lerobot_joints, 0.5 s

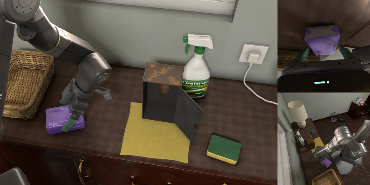R joints 62 52 89 29 66 31, 276 -325 846, 21 53 -82, -93 37 0, 106. Torso joints 475. Camera -374 -187 1675, 54 -37 -76, -57 -82 0
{"j1.pos": 62.3, "j2.pos": 51.7, "j3.pos": 89.4, "j4.pos": 28.5, "j5.pos": 66.1, "j6.pos": 31.5, "grip.pos": 96, "t1.pos": 475.0}

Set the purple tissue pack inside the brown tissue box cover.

{"j1.pos": 62.0, "j2.pos": 52.3, "j3.pos": 89.8, "j4.pos": 28.9, "j5.pos": 65.3, "j6.pos": 31.2, "grip.pos": 60, "t1.pos": 475.0}
